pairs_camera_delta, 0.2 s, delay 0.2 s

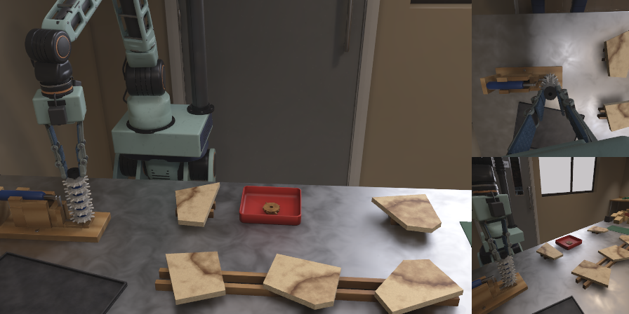R -368 23 1157, 2 88 48, 99 -9 12, 27. Camera 743, -2 -88 -48

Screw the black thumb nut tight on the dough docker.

position x=+0 y=+0 z=+0 rotation rx=+0.1 ry=+5.9 rz=+3.3 grip=+12
